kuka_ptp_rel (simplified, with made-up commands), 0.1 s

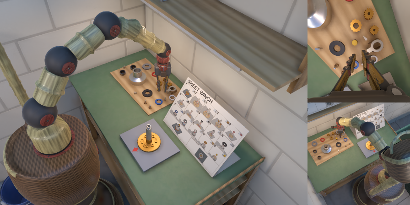R joints -15 39 24 71 0 45 128, 698 181 72, 0 0 -100, 92 -39 0, 21. Torso joints 227. Base. Camera 128 -778 1104, 33 61 -72, 88 -47 0

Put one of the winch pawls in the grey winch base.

PTP_REL {A1 0.06, A2 -0.02, A3 0.02, A4 0.01, A5 -0.01, A6 0.04, A7 -4.04}
